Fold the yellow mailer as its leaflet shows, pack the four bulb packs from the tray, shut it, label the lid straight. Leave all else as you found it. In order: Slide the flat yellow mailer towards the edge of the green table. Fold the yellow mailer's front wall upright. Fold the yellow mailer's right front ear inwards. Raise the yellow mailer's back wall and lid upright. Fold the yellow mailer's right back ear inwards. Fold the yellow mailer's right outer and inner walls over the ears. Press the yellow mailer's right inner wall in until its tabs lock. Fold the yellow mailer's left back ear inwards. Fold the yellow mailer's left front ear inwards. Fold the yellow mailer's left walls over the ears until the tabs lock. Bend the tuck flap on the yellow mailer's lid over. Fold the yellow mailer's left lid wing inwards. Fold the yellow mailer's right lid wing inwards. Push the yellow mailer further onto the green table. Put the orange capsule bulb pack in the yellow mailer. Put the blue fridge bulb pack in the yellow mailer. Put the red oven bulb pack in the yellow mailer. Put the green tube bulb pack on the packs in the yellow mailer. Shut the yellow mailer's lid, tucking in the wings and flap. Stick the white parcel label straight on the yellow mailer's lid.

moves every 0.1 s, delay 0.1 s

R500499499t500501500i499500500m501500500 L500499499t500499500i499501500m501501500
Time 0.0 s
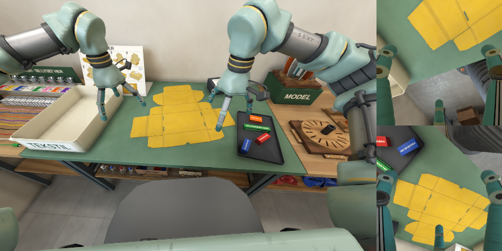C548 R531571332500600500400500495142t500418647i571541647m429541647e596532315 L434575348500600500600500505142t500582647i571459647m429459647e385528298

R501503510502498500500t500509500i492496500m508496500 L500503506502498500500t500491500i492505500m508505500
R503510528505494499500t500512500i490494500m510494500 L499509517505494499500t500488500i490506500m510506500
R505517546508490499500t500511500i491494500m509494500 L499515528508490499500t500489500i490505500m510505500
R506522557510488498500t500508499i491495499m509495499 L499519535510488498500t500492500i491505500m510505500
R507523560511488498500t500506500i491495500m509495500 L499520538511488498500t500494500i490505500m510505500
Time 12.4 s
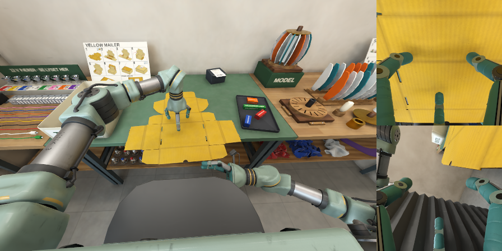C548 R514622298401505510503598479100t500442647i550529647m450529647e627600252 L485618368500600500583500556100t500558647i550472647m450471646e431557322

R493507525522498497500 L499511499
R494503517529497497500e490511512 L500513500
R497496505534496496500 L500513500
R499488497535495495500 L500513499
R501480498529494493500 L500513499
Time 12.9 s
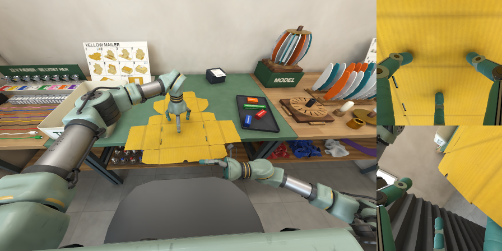C548 R512623305401506508507599511100t500442647i550529647m450529647e623604256 L485622368500600500583500556100t500558647i550471647m450471646e432560322

R501476502520493493500 L499516499
R501473508511493492500 L499517500m500501501
R500473512505493491500 L498517500500499500500
R499474516501494490500
R499476520499495489500i501495500 L498517499m499503503
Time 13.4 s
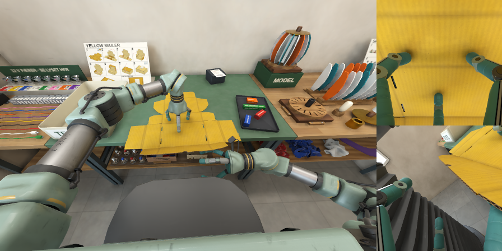C548 R513615307401514501513593533101t500442647i549533647m450529647e626597264 L485622370499600499583501556101t500558646i551470646m450469645e433560323

R498478523498496488500i502495500 Li499502501
R497481525497498486500i503495500
R496484526495499485500i503495500 Li499503501m499504502
R495486527493500484500i504497499
R493488528491501484500 Lm499504502
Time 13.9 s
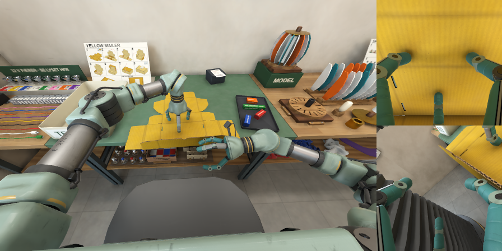C548 R512608316404529497527592529098t500442647i549527647m450529647e626587276 L485622370499600499582501557101t500558646i551470646m450470646e433560323

R492491529489503483500 Lt500501501
R491494529487505481500i505501499 Li499503502m498505503
R489496529484507480500i506501499 Li499504502
R488499529483510480500i507502499 Lm498505502
R487502528482512480500i508503499 Li499504501
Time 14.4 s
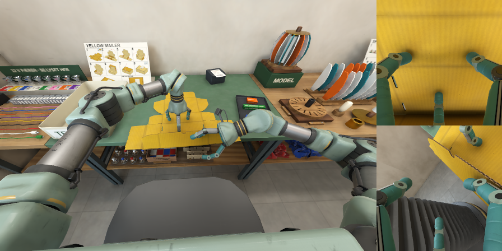C548 R509606326413550494549586512097t500442647i547526646m450529647e621579291 L485622370499600499582501557100t500558647i550470647m450470647e434560324

R487505527482514481500
R486508525482515481500i507504500
R487511524483516483500 Lm498505501
R487515522484515484500i507505500
R487521521486514486500i510507499
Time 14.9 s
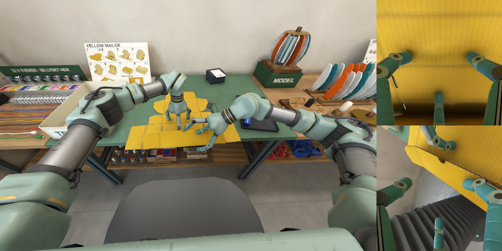C547 R505607335427568495568571483095t500442647i545524647m450529647e611571305 L485622370499600499582501557100t500559647i550471647m450471647e434560324

R488525518487513488500i515509499 Lt500499500m497505501
R490524513490509492500i519511499
Ri525514500 Li498503501
Ri531517499
Ri536519498 Lt500498500
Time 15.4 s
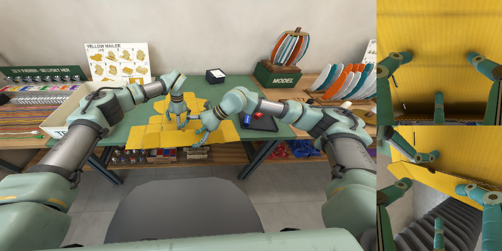C547 R503610341437578499573559465086t500442647i532519645m450529647e603567313 L485622371499600499582501557100t500559647i551472647m451471647e434560325

Ri540521497 Lm496504501
Ri544523496
Ri547525494 Lt500497500i497502501
Ri549526492
Ri551527491 Li497501501
Ri553528489 Lt500497500m495504501
R497519505i554528488
R499516503497496503500t500509500i512505503m505497500 Lt500497500m495503501
R502508498501492506500t500514500i502500502m510495500e507508493 Lt500497500
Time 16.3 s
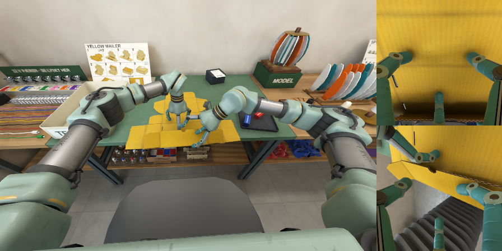C547 R503610340437578499573558465088t500442647i534521645m450529647e603567313 L485622371499600499582501557100t500558646i551472647m451472646e434560325

R505499491505487510500i499499502m510495500e516508486 Li496500501e496515498
R506491482508483514500t500512500i499499502m510494500e523510480 Lm495503501
R508486476511482517500t500512500i498498501m510494500e526513475 Li497502501m495504501
R511485471513482518500t500511500m510494500e530514470 Lm496505501
R513488468515483519500t500506500m505497500
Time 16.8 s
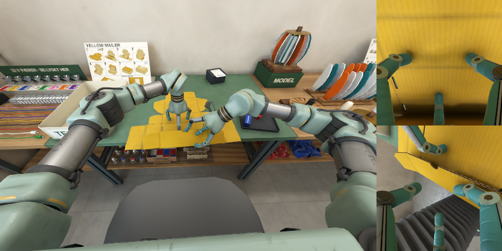C548 R505608335430572496571568480062t500460647i529518647m463521647e609568307 L485622370499600500583501556100t500556646i549469646m448470646e434560323

R514494467518484519500t500503500m505497500 Lt500500501i499503501m497505501
R513500467519484519500i501500500 Li500503501m498505501
R513507467521484518500 Lt500501501
R513513469522485516500i501501500 Li500504501m498506501
R516518473522486513500
